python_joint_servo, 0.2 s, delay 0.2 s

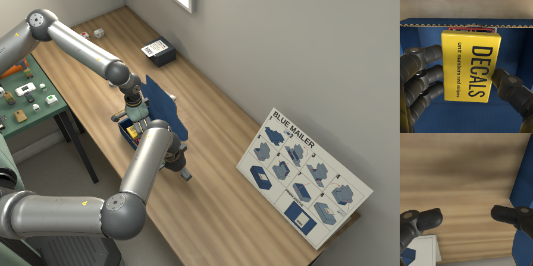R joints 115 47 -120 104 -63 9 49, 576 -241 133, 18 13 -98, -16 98 11, 47, tips 0 -33 129, 23 103 129, 0 32 131, -23 103 129. L joints 113 4 -117 84 -67 26 79, 555 -6 141, 0 -1 -100, 1 100 -1, 50, tips 0 36 145, 23 -32 146, 0 -31 146, -23 -31 147. Torso joints 689. Base. Camera 279 -811 1200, 34 49 -80, 82 -57 0
right.servo_j([2.009, 0.815, -2.092, 1.819, -1.094, 0.164, 0.848])
right.gripper.move(0.047)
right.move_thumb(0.000, -0.033, 0.129)
right.move_index(0.023, 0.103, 0.129)
right.move_middle(0.000, 0.032, 0.131)
right.move_ring(-0.023, 0.103, 0.129)
left.servo_j([1.979, 0.072, -2.038, 1.465, -1.167, 0.450, 1.384])
left.gripper.move(0.050)
left.move_thumb(0.000, 0.036, 0.145)
left.move_index(0.023, -0.032, 0.146)
left.move_middle(0.000, -0.031, 0.146)
left.move_ring(-0.023, -0.031, 0.147)
torso.move(0.689)
base.move(0.000, 0.000, 0.000)

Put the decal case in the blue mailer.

right.servo_j([2.009, 0.807, -2.091, 1.817, -1.095, 0.165, 0.852])
right.gripper.move(0.048)
right.move_index(0.023, 0.102, 0.129)
left.servo_j([1.979, 0.078, -2.039, 1.468, -1.164, 0.449, 1.381])
left.gripper.move(0.035)
left.move_thumb(0.000, 0.019, 0.141)
left.move_index(0.023, -0.023, 0.144)
left.move_middle(0.000, -0.023, 0.145)
left.move_ring(-0.023, -0.022, 0.145)
base.move(-0.004, -0.022, 0.061)
